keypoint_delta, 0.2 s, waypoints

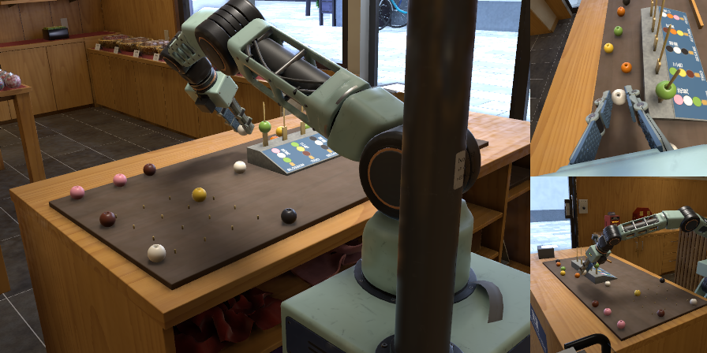R -76 373 1365, 38 73 57, 83 1 -56, 27. Base. Camera 468, -2 35 94, 100 5 0

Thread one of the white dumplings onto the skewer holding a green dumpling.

R498450496511500495501500497 B500500500
